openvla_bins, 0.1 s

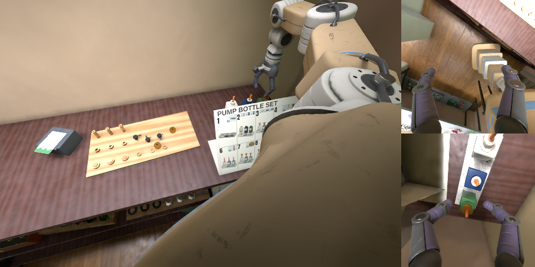R 291 -209 739, 0 61 79, -39 -73 56, 60, tips 0 -38 146, 0 38 146. L -462 176 103, 0 60 80, 67 -60 44, 126, tips 0 75 146, 0 -74 147. Base. Head -48 53. Camera 1469, 0 -60 -80

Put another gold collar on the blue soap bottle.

121 129 125 127 122 121 121 128 128 128 128 128 128 128 128 128 128 128 128 255 128 128 128 128 128 128 128 128 128 128 128
